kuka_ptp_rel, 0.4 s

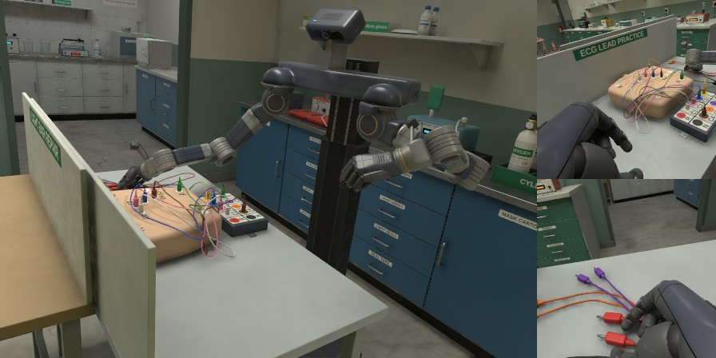R joints 52 42 -63 69 -18 -88 146, 548 -522 19, 57 -41 -71, -58 -82 0, 11, tips 14 28 124, 15 66 126, 7 44 74, -10 40 66, -21 39 60. L joints 83 78 -67 84 128 -88 -28, 416 324 259, -18 -50 -85, -75 63 -21, 11, tips 15 -28 125, 15 -65 126, 7 -43 74, -10 -41 66, -21 -39 60. Torso joints 543. Base. Camera 1309 772 590, -74 -59 -33, -65 76 10

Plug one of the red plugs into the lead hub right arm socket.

R: PTP_REL {A1 -0.18, A2 0.70, A3 -0.99, A4 -1.62, A5 1.03, A6 1.08, A7 1.42}
R: GRIP(9.8)
R: SET_thumb({thumb_x 0.0, thumb_y 1.8, thumb_z 0.1})
R: SET_index({index_x 0.1, index_y -3.4, index_z 0.1})
R: SET_little({little_x 0.8, little_y 1.0, little_z 0.0})
L: PTP_REL {A1 -0.06, A2 0.01, A3 -0.02, A4 -0.04, A5 -0.02, A6 0.02, A7 0.01}
L: GRIP(11.2)
